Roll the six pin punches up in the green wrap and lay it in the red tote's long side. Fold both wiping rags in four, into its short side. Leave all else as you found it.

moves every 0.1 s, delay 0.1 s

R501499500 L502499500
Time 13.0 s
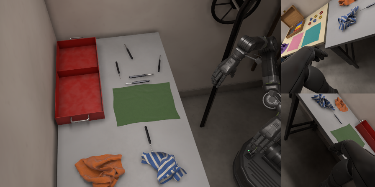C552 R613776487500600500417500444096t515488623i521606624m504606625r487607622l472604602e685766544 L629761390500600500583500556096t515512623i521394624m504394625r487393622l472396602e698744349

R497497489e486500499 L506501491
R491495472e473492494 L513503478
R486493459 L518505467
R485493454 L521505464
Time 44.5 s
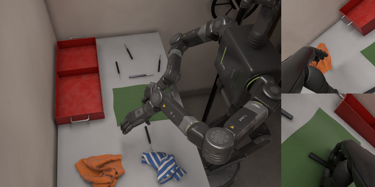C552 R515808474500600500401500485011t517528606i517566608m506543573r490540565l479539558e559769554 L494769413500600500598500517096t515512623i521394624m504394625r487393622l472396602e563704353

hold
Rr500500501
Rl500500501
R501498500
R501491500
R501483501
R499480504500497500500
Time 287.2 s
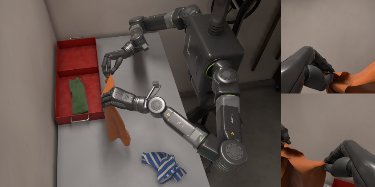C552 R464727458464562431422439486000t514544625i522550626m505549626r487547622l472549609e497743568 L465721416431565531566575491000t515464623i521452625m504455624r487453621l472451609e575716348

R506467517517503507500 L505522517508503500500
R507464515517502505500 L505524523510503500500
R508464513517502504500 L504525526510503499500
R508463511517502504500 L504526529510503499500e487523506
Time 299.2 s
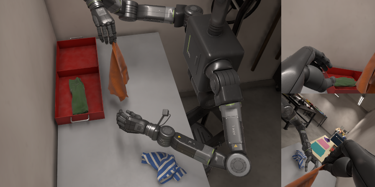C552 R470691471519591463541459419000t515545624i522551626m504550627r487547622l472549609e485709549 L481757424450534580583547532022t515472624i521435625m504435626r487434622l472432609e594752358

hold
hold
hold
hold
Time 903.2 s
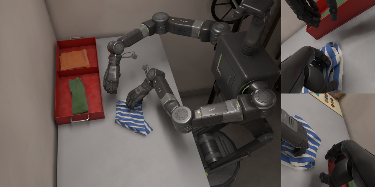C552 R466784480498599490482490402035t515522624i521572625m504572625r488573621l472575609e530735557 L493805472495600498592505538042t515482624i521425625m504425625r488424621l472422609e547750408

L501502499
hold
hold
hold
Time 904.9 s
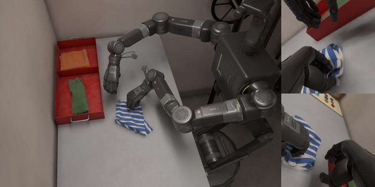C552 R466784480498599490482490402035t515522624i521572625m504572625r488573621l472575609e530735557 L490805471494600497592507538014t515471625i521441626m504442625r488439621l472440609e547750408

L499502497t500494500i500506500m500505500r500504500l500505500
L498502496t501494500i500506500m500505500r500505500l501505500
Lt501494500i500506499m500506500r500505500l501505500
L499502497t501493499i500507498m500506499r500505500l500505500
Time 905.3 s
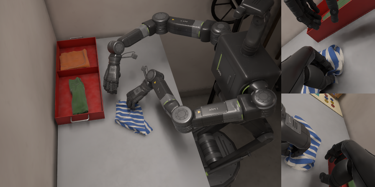C552 R467784480498599490482490402035t515522624i521572625m504572625r488573621l472575609e530735557 L489805470492600497592508537003t514466625i521447626m504448626r488445621l472446609e547750408

Lt501492499r500505500l500504500
Lt501489497i500506498r500506500
Lt503473489i498514494m501507496
Lt506459479i497522490m501511494
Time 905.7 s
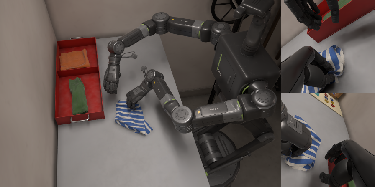C552 R467784480498599490482490402035t515522624i521572625m504572625r488572621l472575609e530735557 L489805470492600497592508537000t514464625i522449626m504451626r487451622l472451609e547750408

Lt507456475i498525487m501512492
Lm500512493
hold
hold
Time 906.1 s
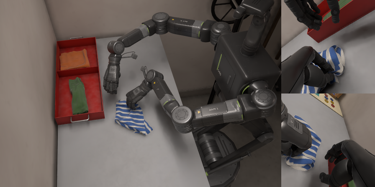C552 R467784480498599490482490402035t515522624i521572625m504572625r488573621l472575609e530735557 L489805470492600497592509537000t514463625i521450626m505451626r488453622l472451609e547750408

hold
L503499499500500501500i497525487m500513493
L504496500499500502500
L504493500499500503500
L504491501499500503500e500501501
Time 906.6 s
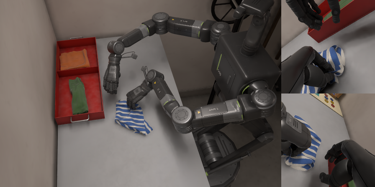C552 R466784480498599490482490402035t515522624i521572625m504572625r488573621l472575609e530735557 L489805470490599496592510537000t515462625i522450626m505452626r488453622l472451609e546749407

L504491500499500502500e501504501
L504492500499500502500e502505502
Le501503501
L502497499
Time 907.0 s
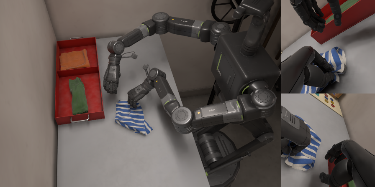C552 R466784480498599490482490402035t515522624i521572625m504572625r488572621l472575609e530735557 L490801470487599495592514537000t515462625i522450626m505452626r488453622l472451609e547751407

hold
hold
hold
L505499500499500501500
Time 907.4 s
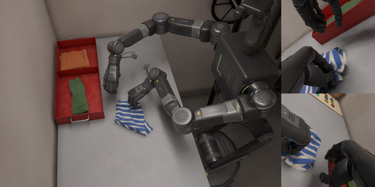C552 R466784480498599490482490402035t515522624i521572625m504572625r488573621l472575609e530735557 L490801470487599495592514537000t515462625i522450626m505452626r488453622l472451609e547751407

L509498500499500502500
L512498500499500502500
L512498499499500502500
L512499499499500502500
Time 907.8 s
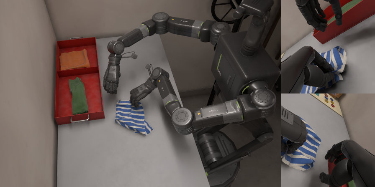C552 R466784480498599490482490402035t515522624i521572625m504572625r488573621l472575609e530735557 L494801470484599493591517537000t515462625i522450626m505452626r488453622l472451609e547751406

L512498500499501502500
L512498500499501502500
L512498500499500503500
L512499499499500503500
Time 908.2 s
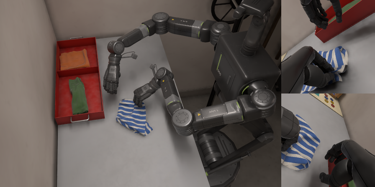C552 R466784480498599490482490402035t515522624i521572625m504572625r488573621l472575609e530735557 L498801470481598492591520536000t515462625i522450626m505452626r488453622l472451609e548752406

L512498500
L511498500499501502500t506457476
L510498500
L507499499e502506500
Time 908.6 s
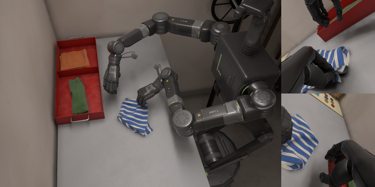C552 R466784480498599490482490402035t515522624i521572625m504572625r488573621l472575609e530735557 L502800470478597491591524535000t515462625i522450626m505452626r488453622l472451609e548753405

L504499499500500501500
hold
hold
Lt506457475
R506504498501501500500t500497500i500502500m500503500r500503500l500502500
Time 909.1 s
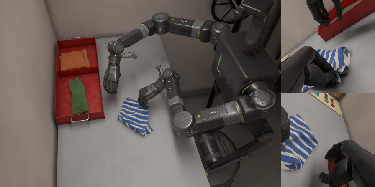C552 R466784480498599490482490402035t515522624i521572625m504572625r488573621l472575609e530735557 L503800470477597491590524535000t515462625i522450626m505452626r488453622l472451609e548755405

R515513495502504500500
R521520493502505499500r500502500e505501509
R523522493502505499500
R520521493503504500500
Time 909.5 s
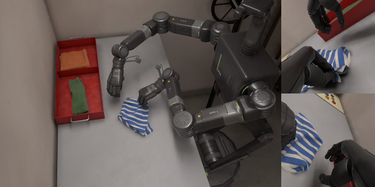C552 R473791478498600492476492403040t515519624i521574625m504575625r488575621l472577609e531735560 L503800470477597491590524535000t515462625i522450626m505452626r488453622l472451609e549754405

R517521494503504500500
R513518496502503499500
R510516497502502499500
R507513498
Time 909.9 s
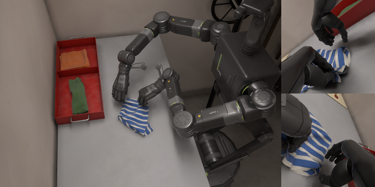C552 R478799477499600496472496404040t515519624i521574625m504575625r488575621l472577609e532737560 L503800470477597491590524535000t515462625i522450626m505452626r488453622l472451609e549755405

R505510498
R503508499
R502508499
R501508499
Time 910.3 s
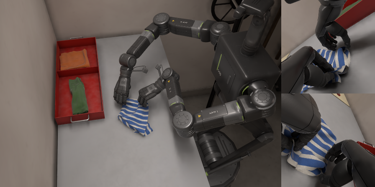C552 R479803476499600496472496404040t515519624i521574625m504575625r488575621l472577609e532739560 L503800470477597491590524535000t515462625i522450626m505452626r488453622l472451609e549755405

R501508499
R501506499
hold
hold
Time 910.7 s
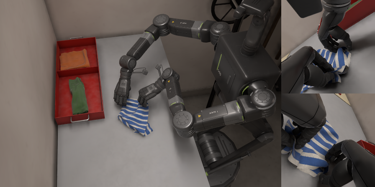C552 R479805476499600496472496404041t515519624i521574625m504575625r488575621l472577609e532740559 L503800470477597491590524535000t515462625i522450626m505452626r488453622l472451609e549754405

R501500500t500503500i500498500m500498500r500497500l501496500
Rt500505500i500496500m500495500r500495500l501494500
Ri500496500
R501500500t500505500i500496500m500495500r500495500l500495500
Rt500504500i500496500m500495500r500495500l500495500
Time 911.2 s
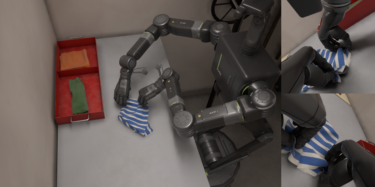C552 R479805477499600497472497404034t515521624i521570625m504570625r488571621l473571609e532740559 L503800470477597491590524535000t515462625i522450626m505452626r488453622l472451609e549755405

Rt500504500i500496500r500495500l500495500
R501500500499501500500t500505500i500496500m500495500r500495500l500495500
Rt500505500i500496500m500495500r500495500l500495500
R502500500499500501500t500506500i500496500m500495500r500495500l500495500
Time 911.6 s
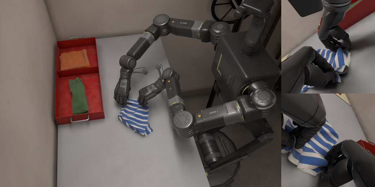C552 R479805477499600496471496404027t515523625i521566625m504565625r488564621l473565609e532740560 L503800470477597491590524535000t515462625i522450626m505452626r488453622l472451609e549755405

Rt500506500i500496500m500495500r500495500l500495500
Rt500506500i500496500m500495500r500495500l500495500
Rt500507500i500496500m500495500r500495500l500495500
Rt500507499i500495500m500495500r500495500l500495500
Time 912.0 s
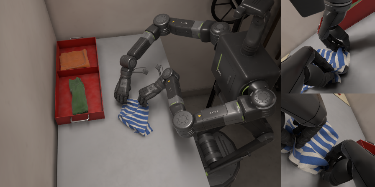C552 R479805477498600496471495404017t515528625i521561625m504558625r488558622l473559609e533740560 L503800470477597491590524535000t515462625i522450626m505452626r488453622l472451609e549755405

R501500500499500500500t500508499i500495500m500495500r500495500l500495500
Rt500507499i500495500m500495500r500495500l500495500
Rt500506500i500494500m500495500r500495500l500495500
Rt500505500i500494500m500495500r500495500l500496500
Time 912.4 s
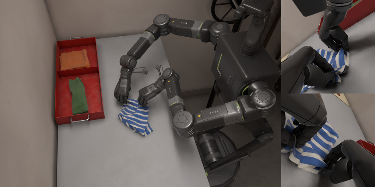C552 R479805477498600495471495404005t515535624i521556626m504552625r488552622l472552609e533741561 L503800470477597491590524535000t515462625i522450626m505452626r488453622l472451609e549755405

Rt500505500i500493499m500495500r500496500
Rt500506500i500492498
Rt500507500
Ri499497499
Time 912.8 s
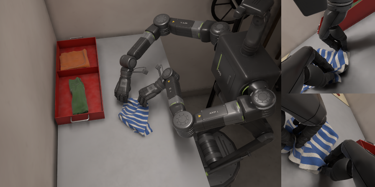C552 R479805477498600495471494404000t515537626i522553626m504547626r488547622l472549609e533741561 L503800470477597491590524535000t515462625i522450626m505452626r488453622l472451609e549755405

Rt502519493i498488496m500495498
Rt504534483i497479491m501491495
Rt506543474i496472486m501489493
hold
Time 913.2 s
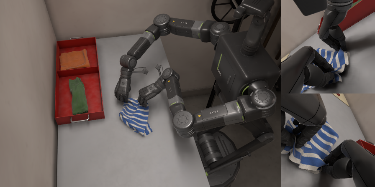C552 R479805477498600495471495404000t514540625i521553626m504543624r488547622l472549609e533741561 L503800470477597491590524535000t515462625i522450626m505452626r488453622l472451609e549755405

hold
R501497499
R501493500499500501500
R501490500498500501500
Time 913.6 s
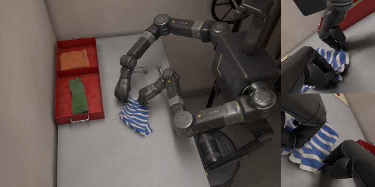C552 R479805477498600495471495404000t515541625i522553627m505542623r488547622l472549609e533740561 L503800470477597491590524535000t515462625i522450626m505452626r488453622l472451609e549755405

R500489500497500501500
R500489500497500501500e501495504
R500490500
R501493500499500500500
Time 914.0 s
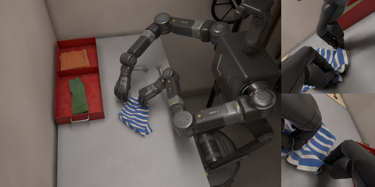C552 R479801477497600491472490405000t515542624i523554627m505542623r488547622l472549609e534739563 L503800470477597491590524535000t515462625i522450626m505452626r488453622l472451609e548755405

hold
hold
R501499499
hold
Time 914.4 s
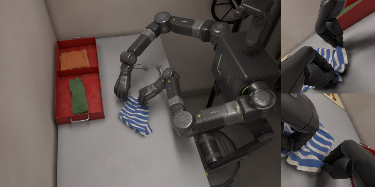C552 R479800477497599490471490405000t515543624i523554627m505542623r488547622l472549609e534739563 L503800470477597491590524535000t515462625i522450626m505452626r488453622l472451609e548755405

hold
hold
hold
Rt506539476
hold
hold
hold
hold
hold
Rm500493496
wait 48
R501498499 L501498499
R501491499498501500500 L501491498500501501500
R501484499497502500500 L501484497499501502500
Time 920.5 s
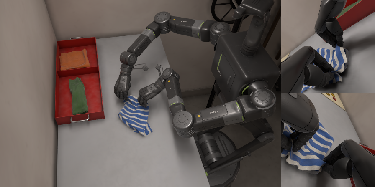C552 R479799477497599489471489405000t514543624i523554627m505542623r488547622l472549609e534739563 L503799470477597491591525535000t515462625i522450626m505452626r488453622l472451609e548754404

R501480499496502500500 L501480497499502503500
R501480499496501500500 L501481497
R500480499496501500500 L500480496499502502500
R500480499497502500500 L500480496499502502500
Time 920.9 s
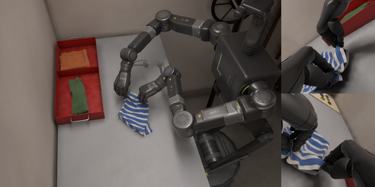C552 R479792477497599484469484406000t514543624i523554627m505542623r488547622l472549609e535737566 L502792469474596491591528532000t515462625i522450626m505452626r488453622l472451609e547751403

R500479499497502500500 L500480497499502503500e497487496
R501479500496502499500 L500480497499502503500
R501480500496502499500 L500480497499502503500
R500480500496502500500 L500480497499502502500
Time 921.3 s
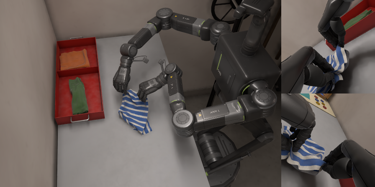C552 R478784477497598479466479408000t514543624i523554627m505542623r488547622l472549609e536735568 L502784468470595490590532529000t515462625i522450626m505452626r488453622l472451609e546746401

R500476500496504501500 L499477496499504503500
R499473501495506502500 L498473496499506504500
R499471501495507503500e507488511 L497470496499506505500e497482489
R499471501494507503500 L497471496499506504500e498481490
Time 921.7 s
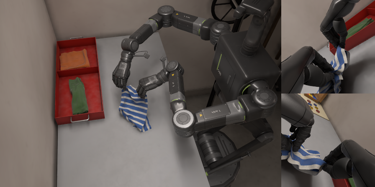C552 R478774477493596473460473412000t514543624i523554627m505542623r488547622l472549609e538732571 L500774467464593491590537523000t515462625i522450626m505452626r488453622l472451609e545741397

R499470503495508503500 L497471496499506504500e499482489
R499471503495507503500 L496471496500507505500e500484489
R499472502495507503500 L496471496499507505500e500485489
R499472502495507503500 L496472496499506504500e501486489
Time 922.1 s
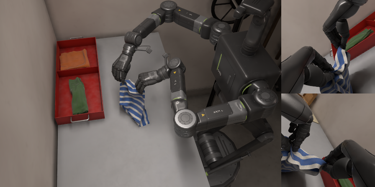C552 R476763478486593467453465419000t514543624i523554627m505542623r488547622l472549609e541727575 L498763466458591494590542514000t515462625i522450626m505452626r488453622l472451609e545734393

R498470502494508503500 L495471496499506504500e501484490
R497471502495508502500 L494472496500506505500e502484489
R496473502495507503500 L493472496500506505500
R495472501496507504500 L492471496500507505500
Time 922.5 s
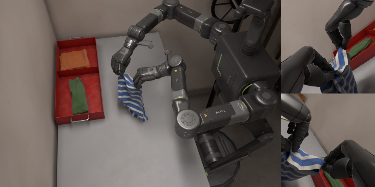C552 R474751479478590462446457428000t514543624i523554627m505542623r488547622l472549609e543724577 L495751465452588497588548506000t515462625i522450626m505452626r488453622l472451609e546728388

R495474501496508504500 L491473496500507504500
R495472501496508504500 L490473495500506504500
R494473501496508504500 L490473495500506504500
R494473501496507504500 L490474496501506504500
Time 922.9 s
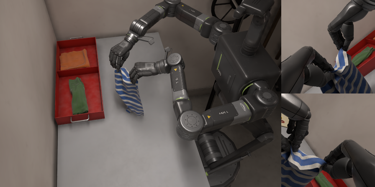C552 R471740480469586460441450436000t514543624i523554627m505542623r488547622l472549609e544721578 L490741464448585501585552498000t515462625i522450626m505452626r488453622l472451609e547723384

R494474501496507504500 L490474496501507505500e504489491
R493474501496508504500 L489474496500506505500e504487491
R493475501496508504500 L489474495500506505500
R492475501496508504500 L488474496500507504500
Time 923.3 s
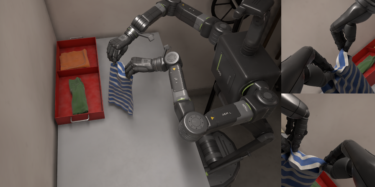C552 R468730481461582459438443446000t514543624i523554627m505542623r488547622l472549609e544720578 L485730463443582506581558491000t516462625i522450626m505452626r488453622l472451609e549719380

R491477501497507503500 L487477495501506504500m500513493
R490479500498507503500e495493494 L486478496501506503500
R490481499499506503500 L486482496501505503500
R490483499499505502500 L486483496500505502500
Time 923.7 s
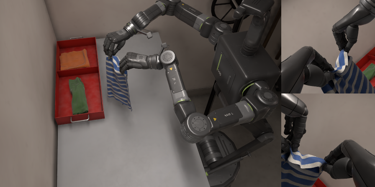C552 R463722481453579461436439454000t514543624i523554627m505542623r488547622l472549609e542718576 L479722462440579512578561485000t516462625i522450626m504453626r488453622l472451609e550717377

R490484500499504501500 L486484496500505502500
R489485500499504502500i495472486 L486484496501505502500
R488484500499505502500 L485485496501505502500
R488485499499505502500 L485485497501504502500e501493500
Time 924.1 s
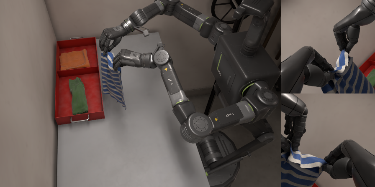C552 R458716482450578462434437459000t514543624i523554627m505542623r488547622l472549609e540716573 L473716461440578516575563480000t516461625i522450626m504453626r488453622l472451609e550715377

R489485498499505502500 L485485497501504502500
R490487499499504501500 L487487497500504502500
R494491499500503501500 L492491497500503502500
hold
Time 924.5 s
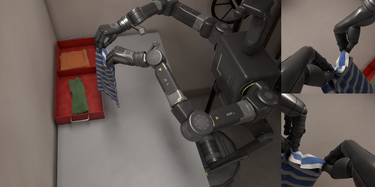C552 R453711482446576464433436463000t514543624i523554627m505542623r488547622l472549609e538714570 L467711460439577520573564476000t516461625i522450626m504453626r488453622l472451609e550713377

hold
hold
hold
hold
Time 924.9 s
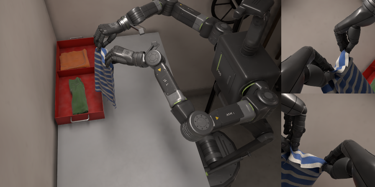C552 R453711482446576465433436463000t514543624i523554627m505542623r488547622l472549609e538714570 L467711460439576520572565476000t516461625i522450626m504453626r488453622l472451609e550713377

hold
hold
R502499499
hold
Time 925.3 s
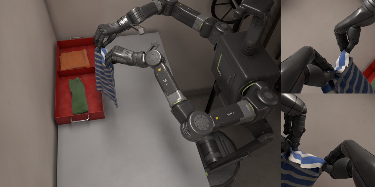C552 R453711482446576465433436463000t514543624i523554627m505542623r488547622l472549609e538714570 L467711460439576520572565476000t516461625i522450626m504453626r488453622l472451609e550713377

R502499499
hold
hold
hold
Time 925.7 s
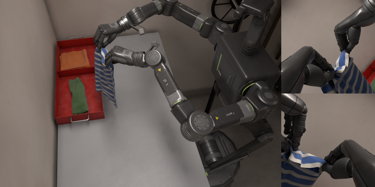C552 R453711482446576465433436463000t514543624i523554627m505542623r488547622l472549609e538714570 L467711460439576520572565476000t516461625i522450626m504453626r488453622l472451609e550713377

hold
hold
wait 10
R502498498499499499500 L501499500
R503498497 L500500502
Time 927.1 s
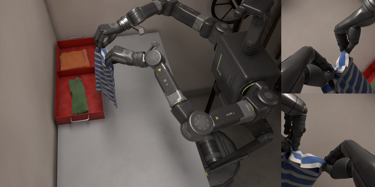C552 R453711482446576465433436463000t514543624i523554627m505542623r488547622l472549609e538714570 L467711460439576520572565476000t516461625i522450626m504453626r488453622l472451609e550713377

R503497496499499499500 L499501503
R503497496499499500500 L499501502
R503497496499499500500 L500500501
R504497496499499500500 L500499502
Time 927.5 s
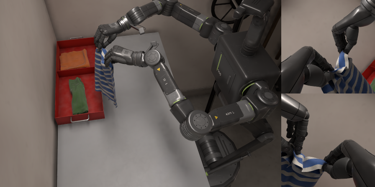C552 R454711481447576463433436463000t514543624i523554627m505542623r488547622l472549609e538714570 L466712461439576520573565476000t516461625i522450626m504453626r488453622l472451609e550714379

hold
L501499500
hold
hold
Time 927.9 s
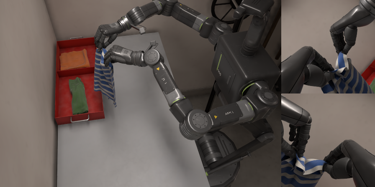C552 R454711480448576462433436463000t514543624i523554627m505542623r488547622l472549609e538714570 L465712462439576520572565476000t516461625i522450626m504453626r488453622l472451609e549714379

hold
hold
Re496513497 Le500499501
Re492524492
